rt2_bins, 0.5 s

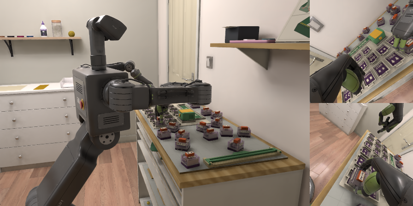R 391 140 907, -1 0 -100, 26 97 0, 54, tips 15 11 125, 24 80 126, 7 81 126, -10 43 56, -22 42 51. L 422 357 1000, 0 0 -100, -94 35 0, 0, tips 21 -44 81, 17 -48 125, 6 -44 74, -10 -40 66, -23 -39 60. Base. Camera -258 -1013 1339, 46 85 -24, 88 -48 -1

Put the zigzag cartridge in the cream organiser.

0 127 125 148 128 128 130 68 128 120 128 128 136 128 128 136 128 128 127 132 128 126 131 128 128 128 128 128 128 255 128 128 128 128 128 128 128 128 128 128 128 128 128 128 128 128 128 128
